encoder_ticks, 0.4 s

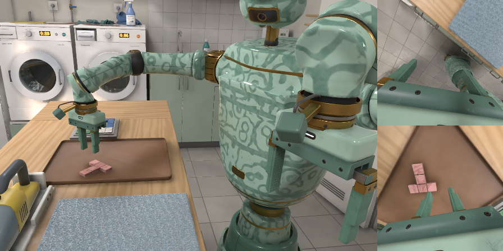R joints 98 48 -92 91 122 -105 46, 536 -277 58, 0 0 -100, 52 -86 0, 40. L joints 156 74 -128 110 155 -127 78, 401 406 232, 0 0 -100, 0 -100 0, 110. Torso joints 293. Base. Camera 715 606 469, -49 -80 -36, -86 51 3
3159,2593,997,3089,3435,855,2567,40,3827,2889,590,3301,3806,599,2941,110,293,0,0,2048

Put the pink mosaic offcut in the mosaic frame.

3149,2498,976,3060,3411,891,2698,40,3828,2890,590,3301,3807,599,2941,110,293,0,0,2048
